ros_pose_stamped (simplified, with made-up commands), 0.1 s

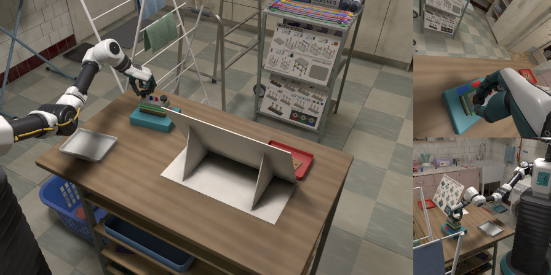R 637 -422 131, 0 1 -100, 37 -93 -1, 20, tips 13 29 124, 23 65 125, 6 63 125, -9 40 58, -21 40 52. Base. Camera -612 -786 993, 76 7 -65, 9 -100 -1
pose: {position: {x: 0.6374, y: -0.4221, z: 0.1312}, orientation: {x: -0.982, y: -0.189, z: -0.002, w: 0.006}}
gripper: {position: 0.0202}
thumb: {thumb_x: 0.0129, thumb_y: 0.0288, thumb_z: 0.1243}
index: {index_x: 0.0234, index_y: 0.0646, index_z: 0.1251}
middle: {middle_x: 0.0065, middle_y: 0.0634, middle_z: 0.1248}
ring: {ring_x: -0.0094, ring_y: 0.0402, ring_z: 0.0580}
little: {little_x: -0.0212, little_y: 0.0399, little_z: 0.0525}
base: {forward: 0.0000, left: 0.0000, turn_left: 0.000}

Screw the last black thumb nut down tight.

pose: {position: {x: 0.6388, y: -0.4229, z: 0.1319}, orientation: {x: -0.986, y: -0.164, z: 0.000, w: 0.000}}
gripper: {position: 0.0223}
thumb: {thumb_x: 0.0139, thumb_y: 0.0273, thumb_z: 0.1243}
index: {index_x: 0.0234, index_y: 0.0672, index_z: 0.1252}
middle: {middle_x: 0.0065, middle_y: 0.0655, middle_z: 0.1248}
ring: {ring_x: -0.0095, ring_y: 0.0399, ring_z: 0.0582}
little: {little_x: -0.0211, little_y: 0.0395, little_z: 0.0536}
base: {forward: 0.0001, left: 0.0000, turn_left: 0.000}
